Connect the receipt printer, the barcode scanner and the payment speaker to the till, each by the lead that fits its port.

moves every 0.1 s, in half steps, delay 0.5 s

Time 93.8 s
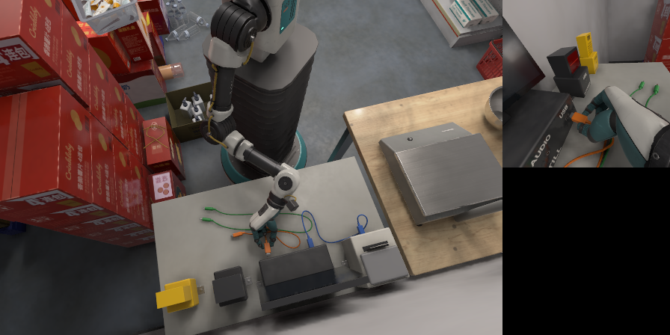C568 R505736276518571431404497472005t516532624i516559625m507545563r490543556l478542551e464709371

R500498502
hold
hold
hold
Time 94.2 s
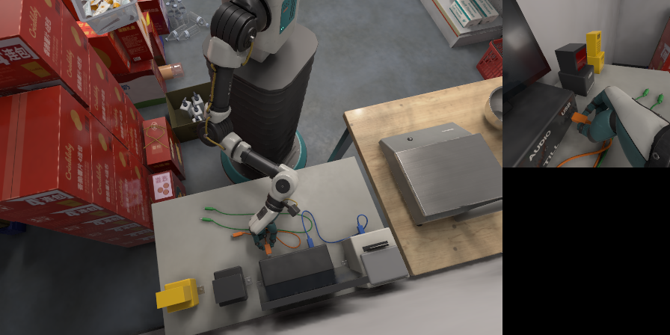C568 R505736275519576438406496466005t515532624i516559625m507545563r490543556l478542551e463708369

hold
R502496500504502499500
R504496499505504497500
R504496499505504497500
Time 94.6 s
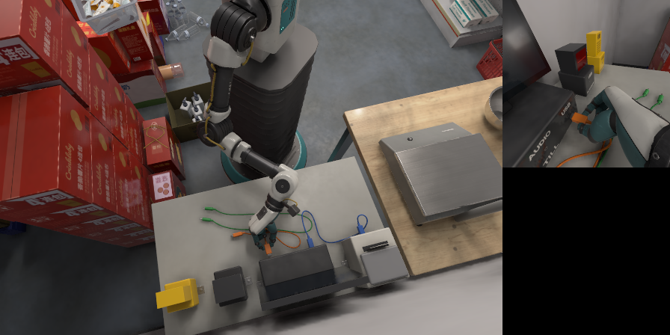C568 R505736275519576438406496466005t515532624i516559625m507545563r490543556l478542551e463708369

R500496502502502500500
R500496502
hold
hold
hold
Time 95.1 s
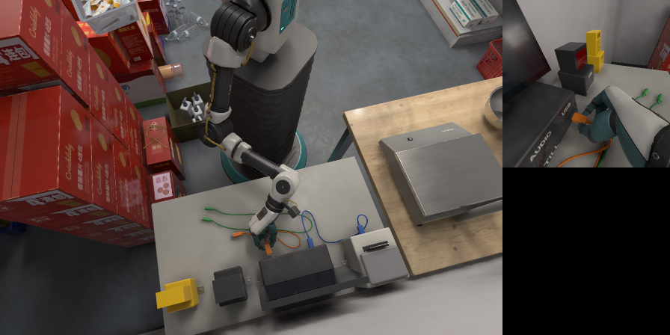C568 R505736275519577439405498468005t514532624i516559625m507545563r490543556l478542551e464708368

hold
hold
R502498498499502496500
R501498496501504494500
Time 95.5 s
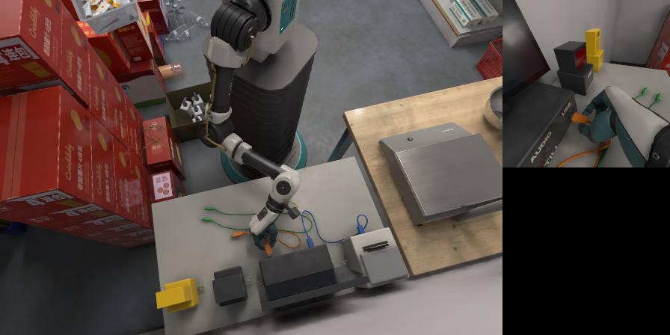C568 R505736275519578440405498468005t514532624i516559625m507545563r490543556l478542551e464708368

R501498494t505523492
R503496495
R505496495
R505496493
R504498491
R506496491
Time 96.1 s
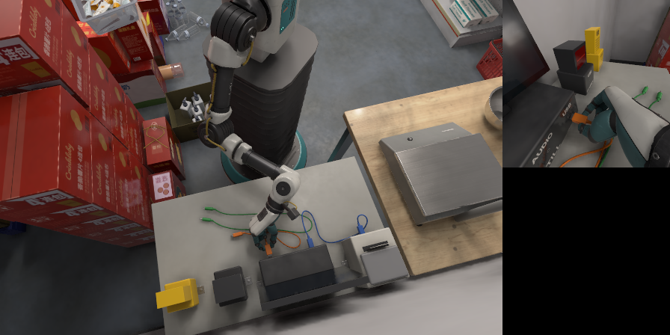C568 R505736274520577440405501470005t514532624i516559625m507545563r490543556l478542551e464707367

Rt507524491i504477490
hold
hold
Rt509523492
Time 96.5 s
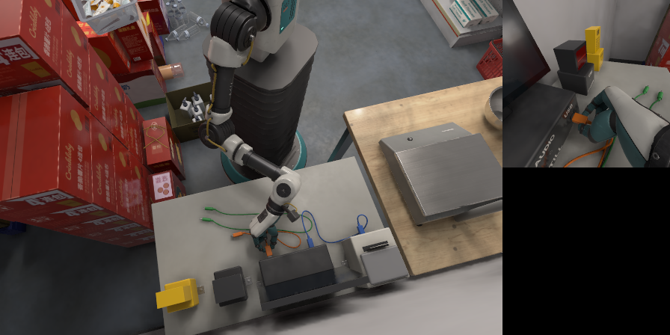C568 R506736273520577440405501470005t513532624i516559625m507545563r490543556l478542551e465707366

R509496492t509527489i502472486
R510494490t509532486i503467482
R514494487t510533485
R514494487
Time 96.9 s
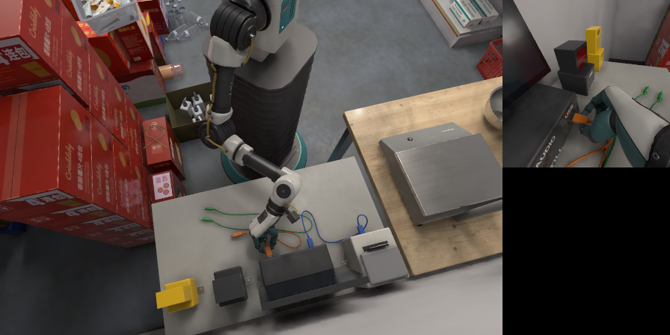C568 R505736273519578440405501470005t513532624i519559626m507545563r490543556l478542551e465707366

R513494485i507468483
R514494481
R514494479t507533485i507467482
R513496483
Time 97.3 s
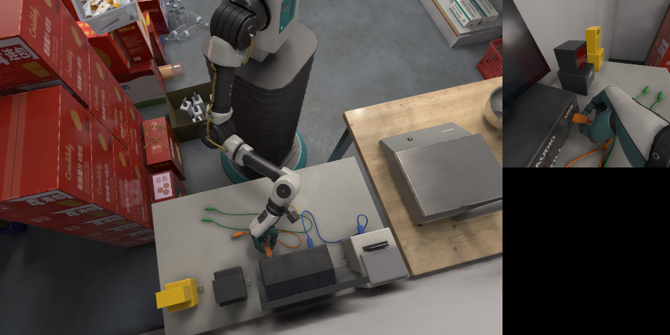C568 R506736273519578440405501470005t512532624i516559625m507545563r490543556l478542551e466707366

hold
hold
hold
hold
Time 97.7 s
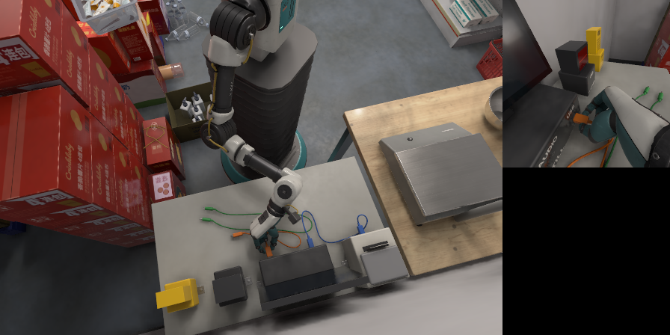C568 R506735271519577440405501470005t517533624i516559625m507545563r490543556l478542551e467707364

hold
Rt504532485
hold
R509500496t502520492i504478491
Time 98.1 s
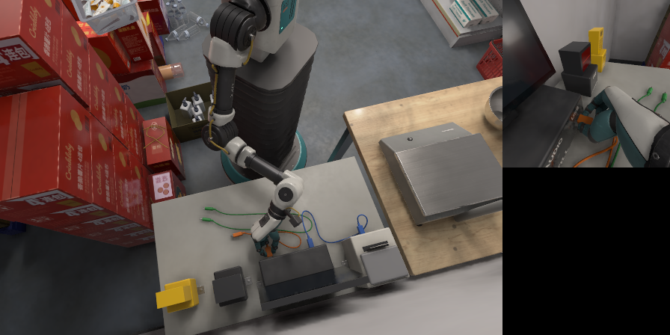C568 R507735270519577440405500470004t514533624i516559625m507545563r490543556l478542551e468707364

Rt501503499i501496499
Rt501498500i500501500
Rt501496500i500503499
Rt501493500i500504499m500500502r500499501l500499501
R504498501t500495501i500504500m500501504r500499502l500499504
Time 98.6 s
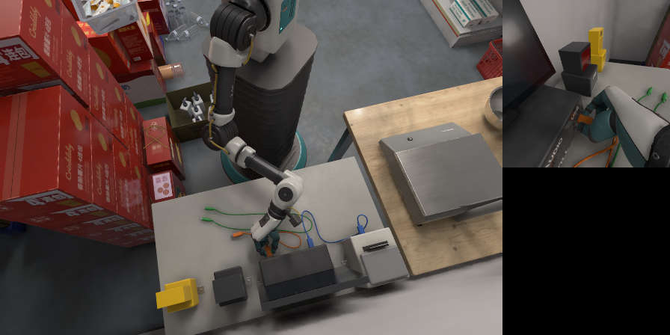C568 R507735270519577440405500470004t514533624i516560625m507545563r490543556l478542551e468707364

Ri500503500m500499505r500498506l500499503
Rm500498507r500499504l501499505
R496498511i500499500r500499507l501499504
R489500533m500499504l501499504
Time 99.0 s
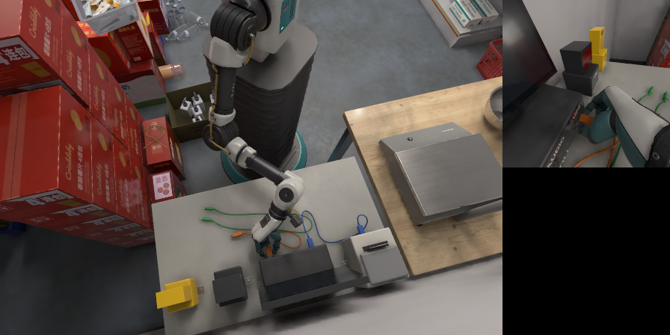C568 R508735269520577440405501470011t515529623i515565625m507545563r490543556l478541551e468707364

R485502546r500499503
R489500537m499500502r500500501
R496498519
hold
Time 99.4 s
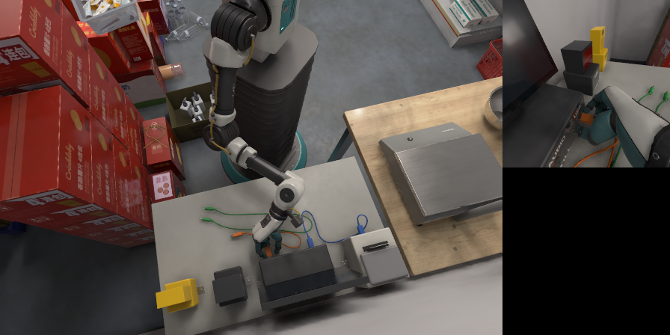C568 R508736270520577440405501470015t515526624i515568625m507544571r490541562l478539557e468707365

hold
hold
hold
R498498500
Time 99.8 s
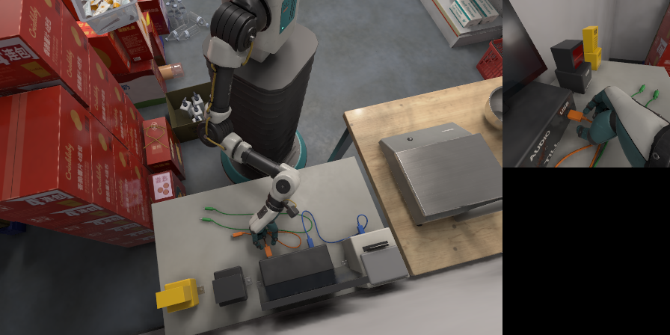C568 R505736277520577440405501470014t515526624i515567625m506543573r490540566l479539559e463708369

R496498501t500505500i500495500
hold
Rt500505500i500495500
Rt500504500i500495500m500500501
Rt500504500i500495500
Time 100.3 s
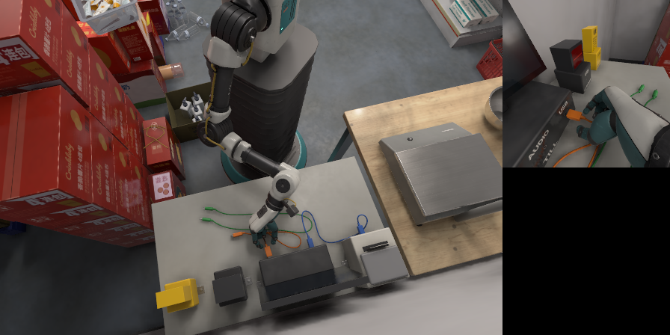C568 R505736277520577440405501470014t515526624i515567625m506543573r490540566l479539559e463708369

Rt500504500i500494500
Rt500505500i501494500
Rt500505500i501494500
Rt500501499
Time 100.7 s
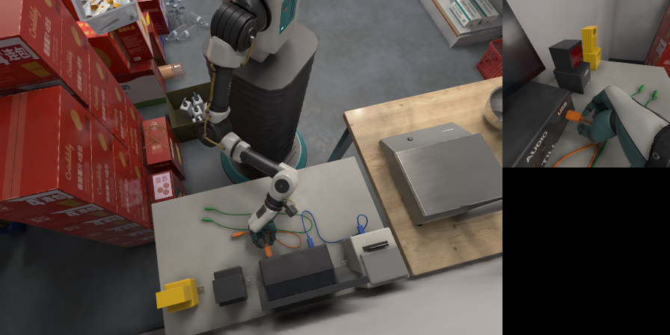C568 R505736277520577440405501470006t515532624i516562626m506543574r490540566l479539559e462708369

Rt501507498i502491497m500500499r500500499
Rt501510497i502489496m500500497r500500497l501500497
R503496497t500508498i501492497
R507496494t500508498i501490497m500500497r500500497
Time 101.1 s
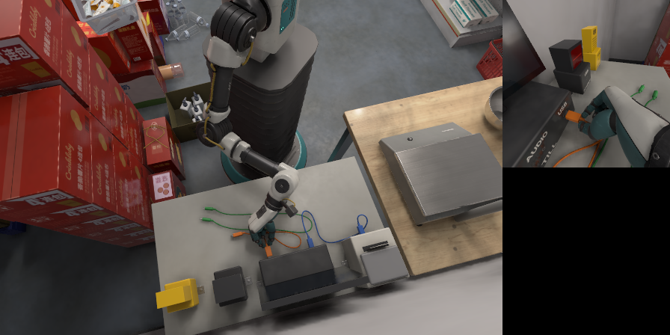C568 R505736277520577440405501470000t515536625i516556626m506543574r490540566l479539559e462708369

R509496492i501491497m500500497r500500497l500500498
R508496490i502490497m500500497
Rt502509497i502489496m500500497r500501497l500501498
Rt502510497i502488496m500500497l501501498
